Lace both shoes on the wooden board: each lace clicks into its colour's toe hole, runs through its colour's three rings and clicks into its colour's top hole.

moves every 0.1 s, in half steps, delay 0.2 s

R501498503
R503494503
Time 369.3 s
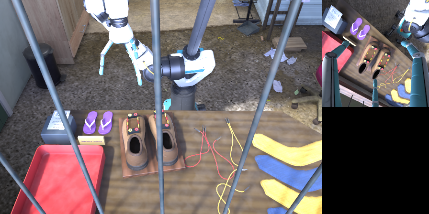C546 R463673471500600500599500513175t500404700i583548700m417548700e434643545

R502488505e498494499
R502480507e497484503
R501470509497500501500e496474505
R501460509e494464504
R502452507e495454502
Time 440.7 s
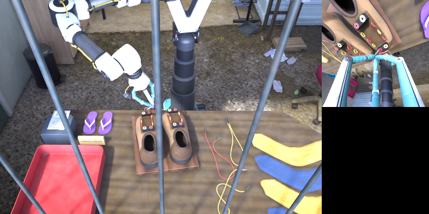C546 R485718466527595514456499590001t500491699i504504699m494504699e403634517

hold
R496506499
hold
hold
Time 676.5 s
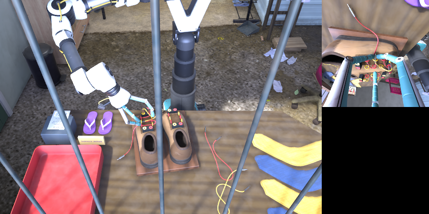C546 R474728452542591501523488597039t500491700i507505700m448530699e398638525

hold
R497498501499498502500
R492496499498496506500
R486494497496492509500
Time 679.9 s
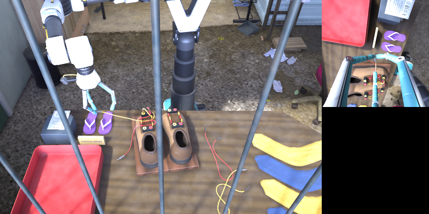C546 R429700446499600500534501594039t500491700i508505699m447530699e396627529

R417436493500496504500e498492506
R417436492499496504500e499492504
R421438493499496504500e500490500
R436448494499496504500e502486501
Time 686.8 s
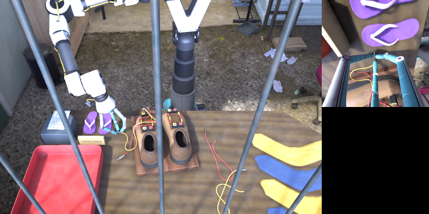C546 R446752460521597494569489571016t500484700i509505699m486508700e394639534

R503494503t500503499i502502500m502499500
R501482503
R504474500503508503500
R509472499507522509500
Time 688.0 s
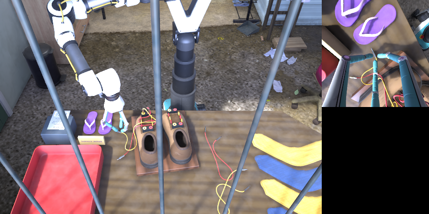C546 R449748459500600500596500529016t500485699i512507699m488507699e399637523

hold
hold
R498510499501506498500
R495522496501510498500
R494528498
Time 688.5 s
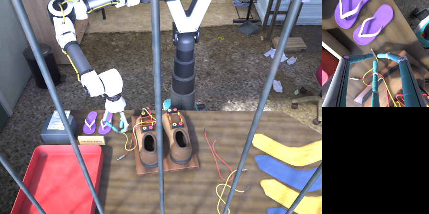C546 R449748459499600500596500527016t500485699i512507699m488507699e400637522

R496524499498506499500
R499514502
R501506503
hold
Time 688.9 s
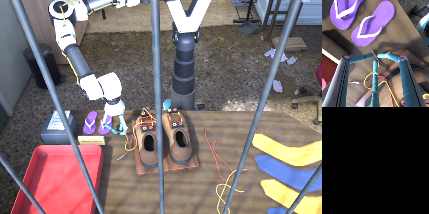C546 R448752458501600500597499523016t500485699i512507699m488507699e400638521

Rm499500500
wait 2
Rt500504500i496498500m504498500
hold
Rt500504500
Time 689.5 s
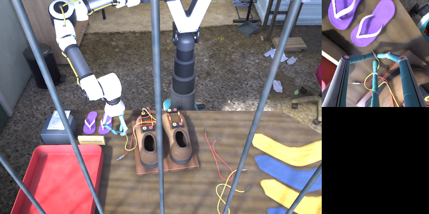C546 R448753458501600500598499522015t500486699i512507699m488507699e400638521

Rt500504500i496498500m504498500
Rt500504500
Rt500504500i501500500m499500500
Rt500505500m499501500
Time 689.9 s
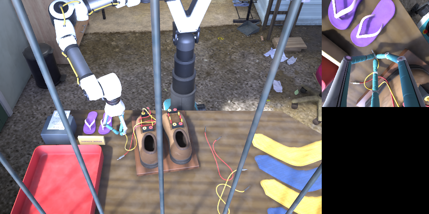C546 R448752458501600500598499522007t500491699i510505700m492505700e400638521

Rt500505500
Rt500505500
Rt500503498i495497498m504497498
Rt500506497i490494497m509495497
hold
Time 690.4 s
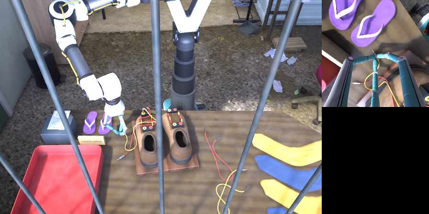C546 R448752458500600500598500522006t500495700i511506699m491505699e400638521

hold
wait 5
R501494503
R501482503
R501468503
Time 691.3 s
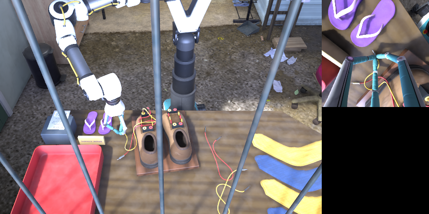C546 R448753458501600500598499522002t500495699i509505699m494503698e400638521

R501456503
R503458503i493496497
R503470503
hold
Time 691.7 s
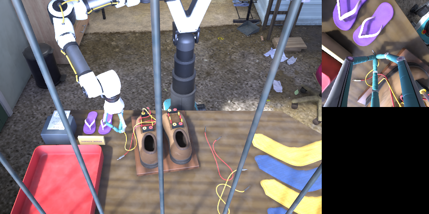C546 R448747458501600500598499522001t500495699i509505699m494503698e399637523

hold
hold
hold
R502478501500496500500
R502456501500490500500
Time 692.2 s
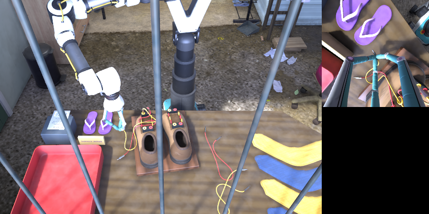C546 R448745458501600500598499522001t500495699i508505699m494503699e399636523

R502428501500470500500
R501406503500446500500
R501392503500426500500
R501386503500416500500e491476518
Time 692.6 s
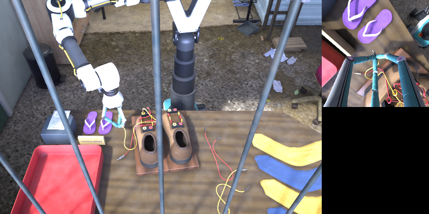C546 R448736458501600500593499536001t500495699i508505699m494503699e397635526

R503386503499412502500e493476517
R504386501499410502500e497476514
R503386503500410500500e495480513
R501386503502410501500e497482507
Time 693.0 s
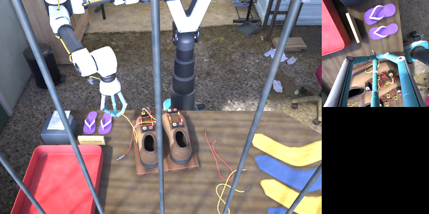C546 R448717458500600500565500576001t500495699i508505699m494503699e396630529

R501386503502410501500e498482506
R502386501500408500500e501478503
R502386501500408500500
R500388504500410500500
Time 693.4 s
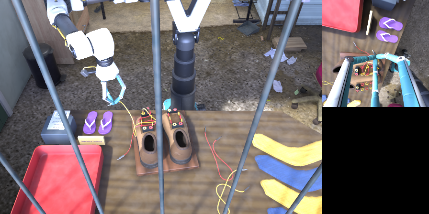C546 R448698458501600500518500598001t500495699i508505699m494503699e396627530

R493398508499410502500
R482414512499410502500
R465436519500410500500
R449456525500410500500
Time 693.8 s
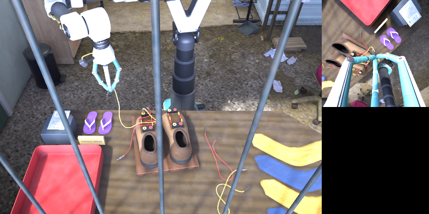C546 R447682459500600500466500594001t500495699i508505699m494503699e396624530

R436478531500412500500
R431496535500418500500
R438504532499434502500
R454508525501452503500
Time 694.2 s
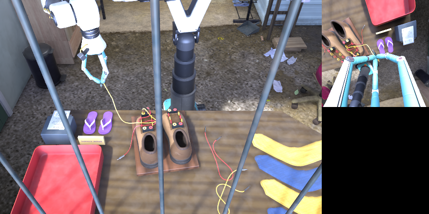C546 R437677463501600500425500566001t500495699i508505699m494503699e393626537

R475504516501472503500
hold
hold
hold
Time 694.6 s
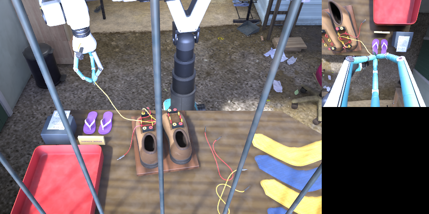C546 R430678466500600500412500548001t500495699i508505699m494503699e391628542

hold
hold
hold
hold
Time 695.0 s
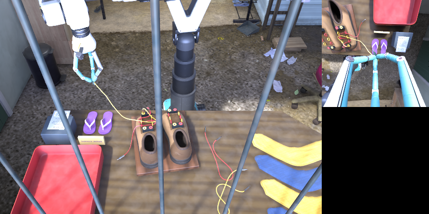C546 R430678466499600501412499548001t500495699i508505699m494503699e391628542

hold
hold
hold
hold
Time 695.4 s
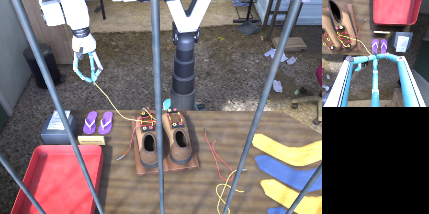C546 R430678466499600501412499548001t500495699i508505699m494503699e391628542

hold
R510508506497494501500
R524520511496486505500
R545544522491472512500
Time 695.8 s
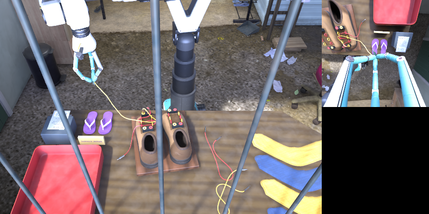C546 R431678466499600500412499548001t500495699i508505699m494503699e391628542

R566564530488460519500
R584580533485450527500
R592588527486444531500e510498474
R598584506490442532500e523484436
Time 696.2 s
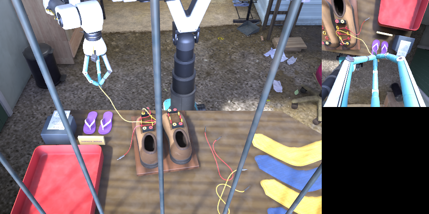C546 R439688469490599493405493530001t500495699i508505699m494503699e391629542

R600576481491440535500e540474402
R600568457494442536500
R602562441496442539500
R601558432497444540500
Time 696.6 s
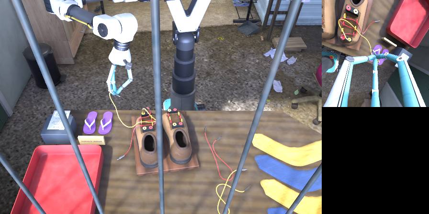C546 R454701466474595481404473497001t500495699i508505699m494503699e398625526

R600558431499446540500
R589554442500454532500
R577550457500464523500
R560542474499476514500
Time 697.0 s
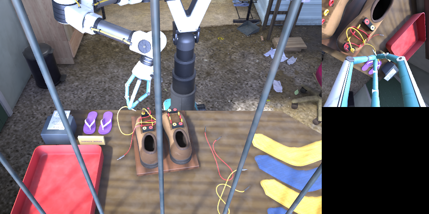C546 R469711455461587471418453469001t500495699i508505699m494503699e417623501

R546538486500484506500
R535532492499490502500
R527524496e522506483
R520514499498496499500
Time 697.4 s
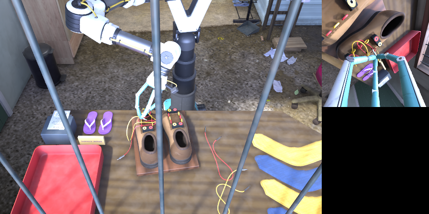C546 R478718450459585466425448460001t500495699i508505699m494503699e427625492

hold
hold
hold
hold
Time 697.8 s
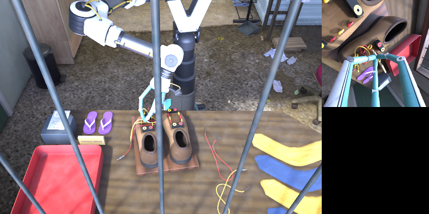C546 R480720450460585465425448459001t500495699i508505699m494503699e429625491

R500502504498498493500
R500508506499498487500
R500512506499498487500
R503512503
R510510502
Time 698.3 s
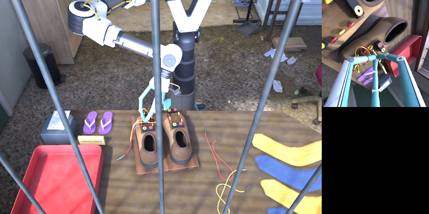C546 R480721450464586464423451459001t500495699i508505699m494503699e425626493

R515508499
R515506499501494498500
R513506501500488496500
R508504501500482496500
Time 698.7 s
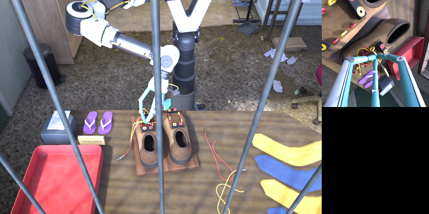C546 R482724450466587464423452458001t500495699i508505699m494503699e426627493

R504502501500480494500
R501498498500484489500
R498494499501488481500
R496496500503490471500
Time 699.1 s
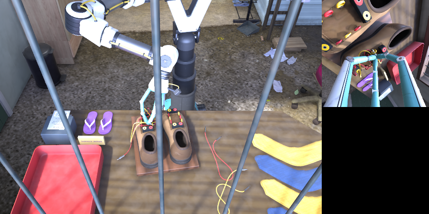C546 R483725449472588462425455451001t500495699i508505699m494503699e422628496

R495498502503490465500
R494502500504486457500
R496504500504484450500
R494506500504484446500
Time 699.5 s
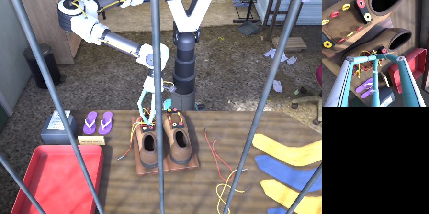C546 R484725449489592462423468445001t500495699i508505699m494503699e411629507

R494506500502488445500t500505498i493495497m507497497
R494502498499492459500
hold
R503498497m506497498
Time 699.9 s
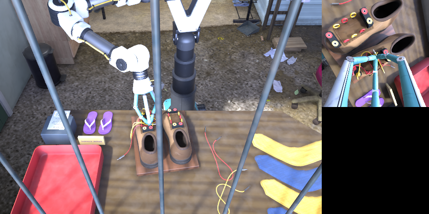C546 R484726449520592465422494438001t500496698i508505699m494503698e399634523

R507498498501500498500
hold
R506498500
Rt500499500i504502500m500499500
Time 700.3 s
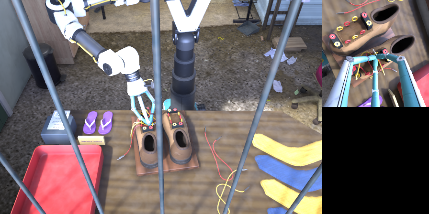C546 R484726449526590465422498437001t500496698i508505699m494503698e398634525

Rt500499500i503502499m500499500
Rt500500501i503502499m501500500
Rt500500501i503502500m501499500
Ri501501500
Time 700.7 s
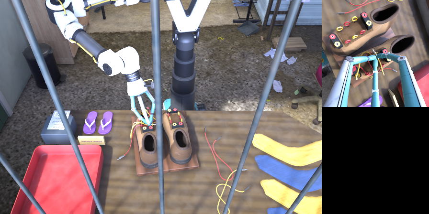C546 R484726449526590465422498437004t500496698i512506698m493503699e398634525

Ri500500501
Rt500499500
hold
hold
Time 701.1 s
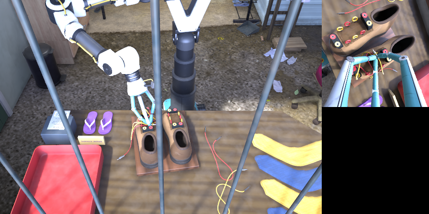C546 R484726449526590465422499437005t500496699i513508699m493504699e398634525

hold
R506492502
R506484502499500502500
R507476503500498506500
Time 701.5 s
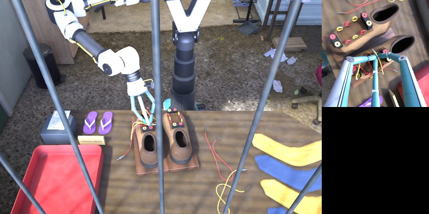C546 R484726449526590465422499437005t500496698i513507699m493504699e398634525

R512470502503494514500
R517476500504488527500m501499499
R522482498509482538500e544472425
R526490495510476545500e561468408
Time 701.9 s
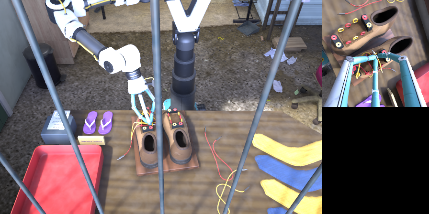C546 R485723449523591466424495436005t500495699i513507699m493504699e399633522

R526492495513474550500i501500501
R525494497515474551500
R525494497515476549500
R526494495518476548500
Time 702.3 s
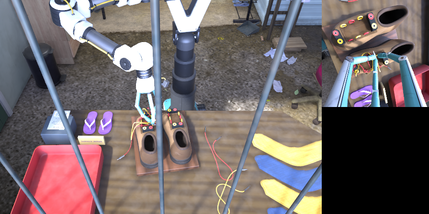C546 R487722449503596473436481425006t500495699i513507700m493504699e412627506

R526494495519476546500
R526496495519476544500
R522496498518478537500
R515496499511486526500
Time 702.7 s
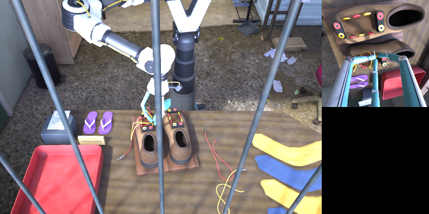C546 R490721448480596482454474415006t500495699i514507700m493504699e428623491

R508496501506492513500
hold
hold
R501498503
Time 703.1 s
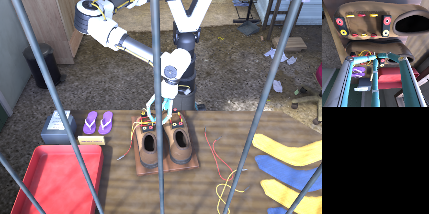C546 R491721448468594486464474410006t500495699i514507700m493504699e436623487

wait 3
R501500503
hold
hold
R501498503
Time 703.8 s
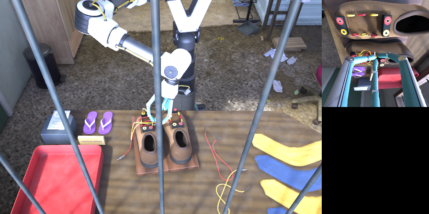C546 R491721448468594486465474410006t500495699i514507700m493504699e436623487

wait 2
Rt500490501m488507501
Rm484510504
Rm483510504
Rm484510502
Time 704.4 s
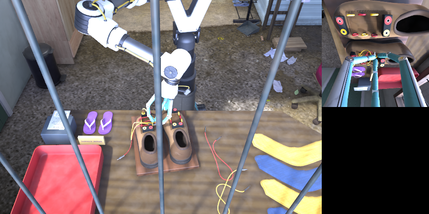C546 R491721448468594486465474410015t500489699i514507700m487507699e436623487

Rm486508500
Rm487508499
Rm487508499
Rm486508498
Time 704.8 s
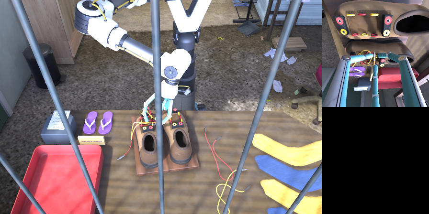C546 R491721448468594486465474410034t500485700i514507700m466520702e436623487

Rm487507498
hold
hold
hold
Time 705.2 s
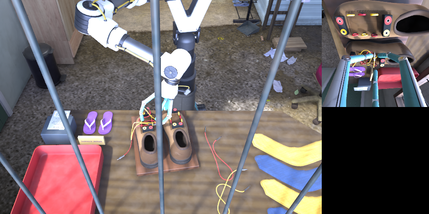C546 R491721448468594486465474410046t500485700i514507700m450529700e436623487

R502506501501506509500
R502514501501512515500
R504522501499516519500
R502524501499516519500
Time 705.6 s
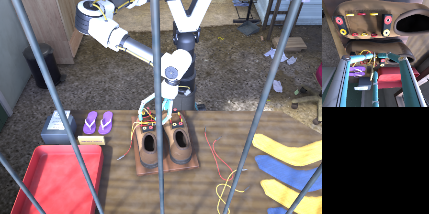C546 R491722448464592487463473411048t500485700i514507700m448530700e439623485

R499522502499510514500e537508482
R499518502
R499510502
hold
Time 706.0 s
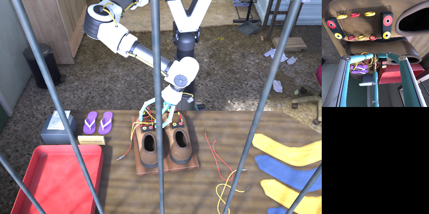C546 R490726448455589489460469414048t500485700i514507700m448530700e446625482

hold
Rt500506500i496498500
Ri490494500
Rt500505500i491495501
Ri491495501
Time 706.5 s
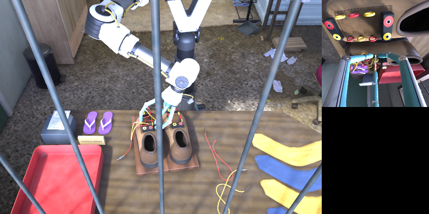C546 R490727448455589489460469414044t500488700i512507700m448530700e446625482

Ri490495500
Rt500502499i490494498
Rt500503499i491494495
Rt500505498i497497496
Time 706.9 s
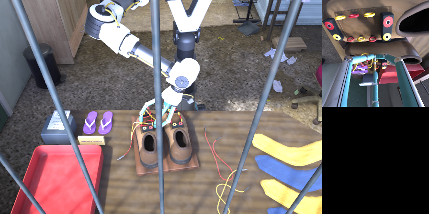C546 R490727448455589489460469414038t500490700i505503702m448530700e446625482

Ri502500497
Rt500506498i504500497
Ri503498497
Rt500503500i501496498
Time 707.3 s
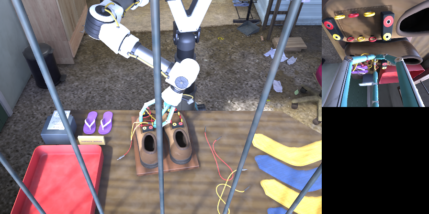C546 R490727448455589489460469414037t500492699i506505700m448530700e446625482

Rt500500501i498494500
Rt500497501i494493501
hold
hold
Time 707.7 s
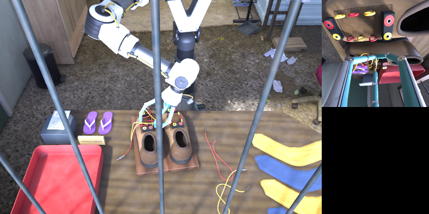C546 R490727448455589489460469414038t500493700i509503699m448530700e446625482

Rt500502499i497502499
Rt500503498i496504498
Rt500504498i494505497
R502498501t500504499
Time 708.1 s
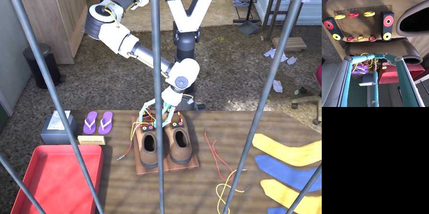C546 R490727448455589489460469414038t500490700i507503700m448530700e446625482

Ri497498499
Rt500501501i498495500
Rt500499502i500491501
Rt500497502i501489501
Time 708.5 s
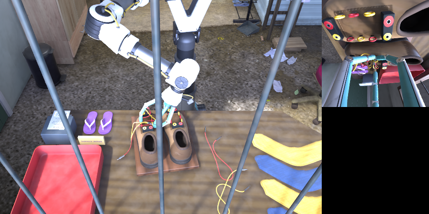C546 R490727448455589489460469414037t500493699i504507699m448530700e446625482

Ri501488500
Rt500498499i501490499
Rt500501497i500494497
Rt500504496i499499497
